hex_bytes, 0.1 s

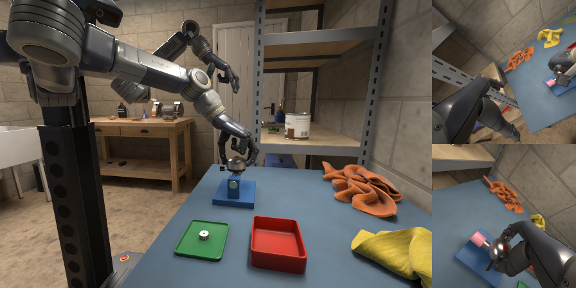R 56 171 566, -1 100 -1, 100 1 -9, 50, tips 15 15 124, 24 80 125, 6 79 125, -10 42 57, -22 41 51. L 15 -35 798, 0 100 0, -98 0 19, 96, tips 15 12 123, 23 -106 124, 6 -106 125, -10 -40 66, -21 -39 60. Base. Camera 279, 0 21 98, 100 1 0

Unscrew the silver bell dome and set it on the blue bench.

7FE8017F97F680864DA1B800800800800800800800800800800800800800800800800800800800800800000800800800800800800800800800800800800800800800800800800
